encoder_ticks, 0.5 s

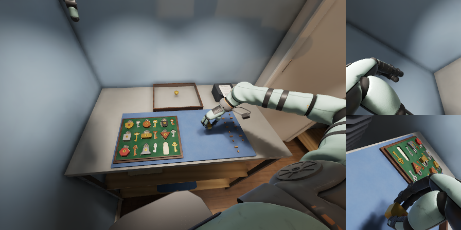R joints 23 88 -35 108 135 -63 -51, 373 -347 76, 0 -1 -100, 21 98 -1, 17, tips 13 24 104, 20 53 105, 5 54 105. L joints 150 42 -102 83 132 -100 100, 479 27 515, 13 15 -98, -98 -10 -15, 81, tips 13 10 103, 18 -89 104, 3 -90 105. Torso joints 289. Base. Head -22 45. Camera 109 -33 565, 60 -27 -75, -38 -93 3
2307,3050,1645,3275,3583,1328,1469,17,13,24,104,20,53,105,5,54,105,3751,2525,886,2994,3554,909,3189,81,13,10,103,18,-89,104,3,-90,105,289,0,0,2048,1795,2557

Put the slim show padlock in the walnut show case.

2460,2901,1513,3484,3210,1395,1929,2,14,38,100,19,46,103,5,47,103,3751,2525,886,2995,3553,910,3190,81,13,10,103,18,-89,104,3,-90,105,289,0,0,2048,1796,2557
